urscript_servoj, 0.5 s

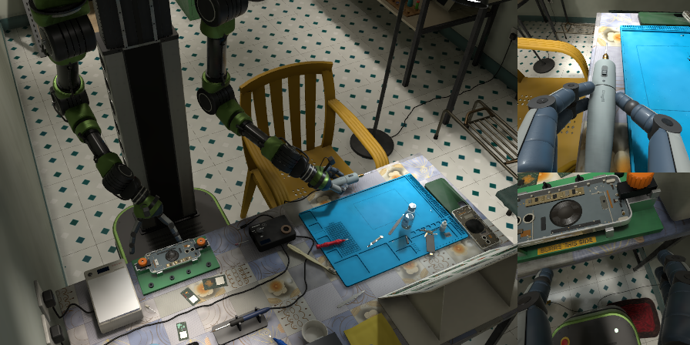R joints -10 -35 114 47 -38 66, 376 -147 5, 65 -10 -75, -15 -99 0, 126, tips 0 -75 145, 12 74 146, -12 74 147. L joints 19 -13 100 -44 -35 162, 417 503 47, -4 84 -55, 100 0 -7, 25, tips 0 21 145, 12 -19 146, -12 -22 145. Torso joints 584. Base. Camera 1450 -313 1398, -63 31 -72, 42 91 1
servoj([-0.1758, -0.6171, 1.9859, 0.8132, -0.6667, 1.1492]) # right
rq_move(0) # right
set_thumb([0.000, -0.075, 0.145]) # right
set_index([0.012, 0.074, 0.146]) # right
set_middle([-0.012, 0.074, 0.147]) # right
servoj([0.3321, -0.2300, 1.7403, -0.7742, -0.6194, 2.8211]) # left
rq_move(204) # left
set_thumb([0.000, 0.021, 0.145]) # left
set_index([0.012, -0.019, 0.146]) # left
set_middle([-0.012, -0.022, 0.145]) # left
set_torso([0.584])
set_base([0.000, 0.000, 0.0000])

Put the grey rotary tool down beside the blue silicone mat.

set_index([0.012, 0.075, 0.147]) # right
set_middle([-0.012, 0.075, 0.147]) # right
servoj([0.3402, -0.2379, 1.7141, -0.8138, -0.5597, 2.8841]) # left
rq_move(234) # left
set_thumb([0.000, -0.010, 0.130]) # left
set_index([0.012, 0.004, 0.136]) # left
set_middle([-0.012, 0.004, 0.134]) # left
set_base([0.000, 0.000, -0.0002])
